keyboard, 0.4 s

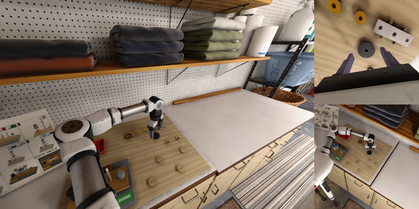R -10 509 499, 0 100 0, 52 0 85, 78. Base. Camera 556, 0 51 86, 100 0 0

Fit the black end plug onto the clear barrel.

> f20
